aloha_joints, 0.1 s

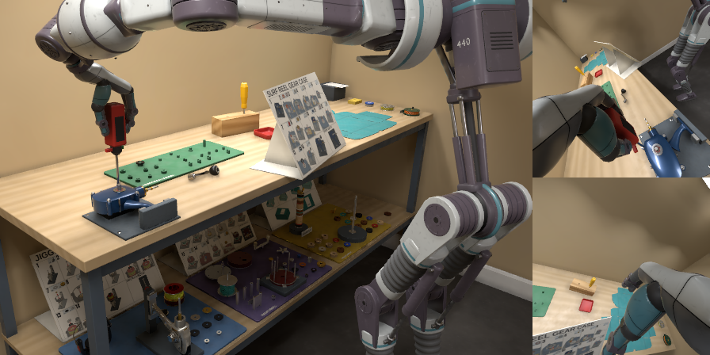R joints 119 21 -62 112 70 -114 81, 597 67 567, 0 0 -100, 100 0 0, 119, tips 21 -14 152, 30 130 154, 6 130 155. L joints 84 107 -81 82 135 -79 -99, 355 785 220, -4 3 -100, -41 91 4, 36, tips 22 -29 153, 30 -84 154, 7 -85 154. Torso joints 499. Base. Camera -923 989 584, 83 -42 -37, -44 -90 3
[1.472, 1.860, -1.420, 1.435, 2.357, -1.377, -1.723, 0.30, 0.022, -0.029, 0.153, 0.030, -0.084, 0.154, 0.007, -0.085, 0.154, 2.085, 0.361, -1.090, 1.956, 1.223, -1.990, 1.409, 1.00, 0.021, -0.014, 0.152, 0.030, 0.130, 0.154, 0.006, 0.130, 0.155, 0.499, 0.000, 0.000, 0.000]

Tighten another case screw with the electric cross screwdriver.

[1.470, 1.854, -1.428, 1.429, 2.359, -1.375, -1.735, 0.17, 0.027, -0.063, 0.142, 0.030, -0.062, 0.147, 0.007, -0.073, 0.150, 2.086, 0.359, -1.091, 1.953, 1.222, -1.990, 1.408, 1.00, 0.021, -0.014, 0.152, 0.030, 0.130, 0.154, 0.006, 0.130, 0.155, 0.498, 0.000, 0.000, 0.000]
